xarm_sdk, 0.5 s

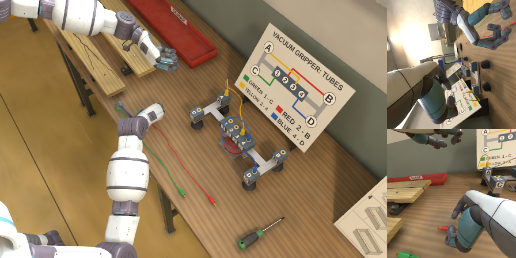R 672 213 33, 4 63 -78, 100 -9 -2, 10, tips 24 37 133, 26 79 135, 9 54 93. L 847 220 233, 80 -42 -42, 42 90 -11, 9, tips 24 -37 133, 26 -79 135, 9 -55 93. Camera 321 -635 1229, 32 46 -83, 82 -57 0
right.set_servo_cartesian([671.7, 212.7, 32.7, -178.5, -38.9, 83.8])
right.set_gripper_position(68)
right.move_thumb(24.3, 36.9, 133.0)
right.move_index(26.2, 79.4, 135.1)
right.move_middle(8.6, 54.3, 93.3)
left.set_servo_cartesian([847.0, 219.8, 233.3, -165.7, 64.5, 168.1])
left.set_gripper_position(67)
left.move_thumb(23.5, -37.2, 132.7)
left.move_index(26.1, -79.4, 135.1)
left.move_middle(8.9, -54.6, 92.7)

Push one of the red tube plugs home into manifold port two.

right.set_servo_cartesian([671.7, 218.7, 15.6, -178.6, -40.1, 83.6])
right.move_thumb(24.6, 36.4, 133.6)
right.move_index(26.1, 79.3, 135.1)
right.move_middle(8.5, 53.5, 94.1)
left.set_servo_cartesian([846.7, 220.1, 233.0, -165.7, 64.5, 168.1])
left.set_gripper_position(65)
left.move_thumb(23.2, -36.9, 132.7)
left.move_index(26.0, -79.4, 135.0)
left.move_middle(8.9, -54.7, 92.3)
